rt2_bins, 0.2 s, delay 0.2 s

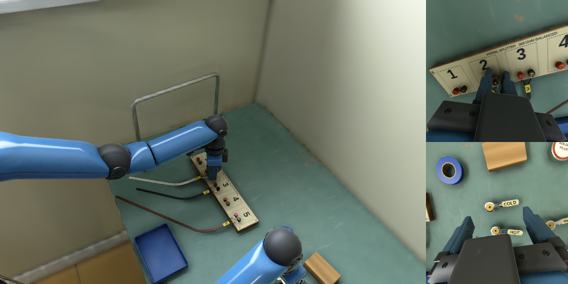R 597 -288 93, 29 -4 -96, -10 -100 1, 94. L 697 118 36, 0 0 -100, -64 -77 0, 20. Camera 210 -399 888, 49 52 -70, 76 -64 5

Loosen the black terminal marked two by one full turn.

0 128 128 128 128 128 128 0 124 127 128 128 128 39 200
